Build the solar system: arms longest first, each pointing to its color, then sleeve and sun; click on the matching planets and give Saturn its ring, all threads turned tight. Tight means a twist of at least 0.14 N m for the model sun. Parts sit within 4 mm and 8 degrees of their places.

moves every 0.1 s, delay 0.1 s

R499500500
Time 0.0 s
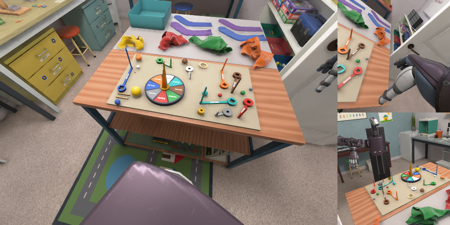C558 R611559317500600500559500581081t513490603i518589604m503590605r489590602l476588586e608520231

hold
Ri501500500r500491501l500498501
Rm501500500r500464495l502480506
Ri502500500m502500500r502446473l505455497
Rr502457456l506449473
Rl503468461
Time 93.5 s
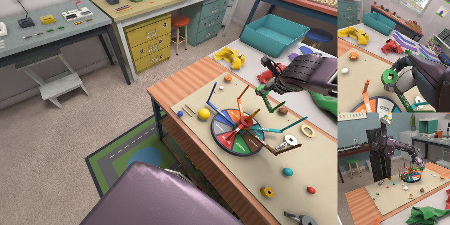C558 R589581325489597523588499548036t513515604i520564605m504563605r492536547l482535543e600516246

R473471458499508500500e493466477
R470479456499508500500e490468480
R470488460499507500500e488472486
R474498468499505500500e488478493
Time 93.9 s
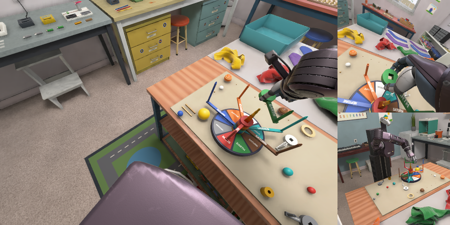C558 R579572309492597524592498539036t513515604i520564605m504563605r492536547l482535543e597504239

R483504480e490484498
R492504491
Rt504542481i497476493m501477491r500501500
Rt502535487i498480495m501481493
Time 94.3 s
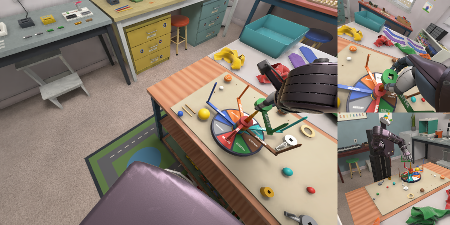C558 R575573304492597524593499537036t513515604i520564605m505563605r492536547l482535543e595501238

R499501500499501500500t502533488i498481495m500482494
Rt502534488
Rt503534488
R498501500
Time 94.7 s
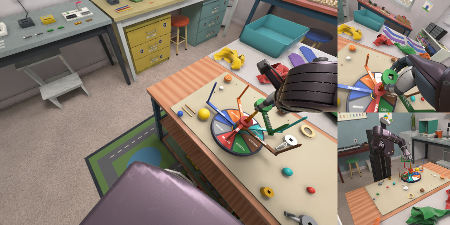C558 R575573304492597523593499536037t512514604i521564605m505563606r492536547l482535543e594501239

R498503500498501500500e495495501
R497506499496502499500e491494506
R498515500e494499510
R498525500498501500500e499508513
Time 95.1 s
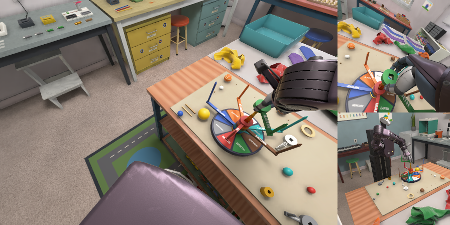C558 R574575303493598520594499534037t512514604i521564605m505563606r492536547l482535543e592500241

R499532500499500500500e503514515
R499533500e503517516
R499528500e503515513
R499522500e502511509
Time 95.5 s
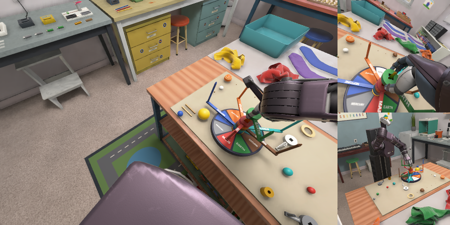C558 R574587303493598519594500534037t512514604i521564605m505563606r492536547l482535543e593506248

R499516499
R499513500
R499512500
R498511500
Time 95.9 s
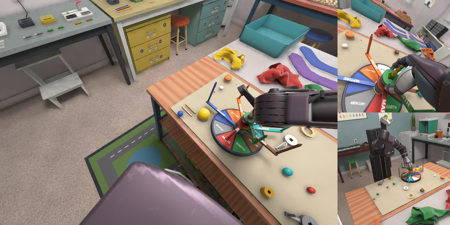C558 R574593303493598519594500535037t512514604i521564605m504563606r492536547l482535543e594510251

R498507500
hold
Rt505538485i496479494m500480492
Rt506542482i496476493m500478491
